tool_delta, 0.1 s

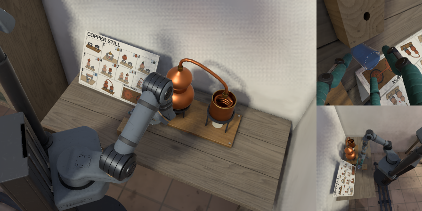R -84 1335 942, -41 74 53, -91 -34 -23, 70. Base. Camera 2121, 1 80 59, 100 -1 0

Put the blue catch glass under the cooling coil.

R503497513500500500500 B500500500
